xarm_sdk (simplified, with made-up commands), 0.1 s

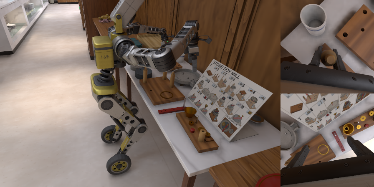R 383 -341 281, 16 -6 -98, -34 -94 0, 110. L 598 374 80, 26 -43 -87, -86 -51 0, 29. Base. Camera -180 -1158 697, 25 80 -54, 95 -30 1
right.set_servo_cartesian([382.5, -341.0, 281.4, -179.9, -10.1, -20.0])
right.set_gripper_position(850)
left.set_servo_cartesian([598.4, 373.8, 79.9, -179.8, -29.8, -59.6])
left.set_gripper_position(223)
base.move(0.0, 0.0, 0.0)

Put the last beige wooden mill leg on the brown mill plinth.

left.set_servo_cartesian([596.8, 371.3, 101.9, -179.8, -29.8, -59.5])
left.set_gripper_position(3)
base.move(-0.3, 0.0, 0.0)
